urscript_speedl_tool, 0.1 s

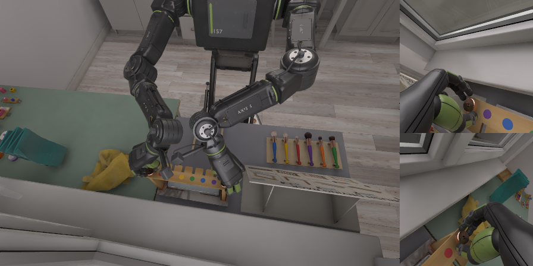R -222 655 232, 0 100 0, -98 0 -19, 20, tips 15 28 124, 25 63 126, 6 63 125, -10 43 56, -22 42 51. L 23 656 186, 0 100 0, -61 0 79, 28, tips 15 -25 124, 24 -69 125, 6 -69 126, -10 -40 66, -21 -39 60. Base. Camera 871, -7 87 49, 100 8 0

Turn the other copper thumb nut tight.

speedl(in_tool([-0.001, -0.005, -0.003, 0.00, 0.00, -0.61]), a=5) # right
rq_move(194) # right
set_thumb([0.000, -0.014, 0.002]) # right
set_index([0.000, 0.020, 0.000]) # right
set_middle([-0.013, 0.030, 0.001]) # right
set_ring([0.000, 0.000, 0.000]) # right
set_little([0.000, 0.000, 0.000]) # right
speedl(in_tool([0.000, 0.000, 0.000, 0.00, 0.00, 0.00]), a=5) # left
rq_move(210) # left
set_thumb([0.000, 0.039, 0.001]) # left
set_index([-0.009, -0.017, 0.001]) # left
set_middle([0.000, 0.022, 0.001]) # left
set_ring([0.000, 0.000, 0.000]) # left
set_little([0.000, 0.000, 0.000]) # left
set_base([0.000, 0.000, 0.00])
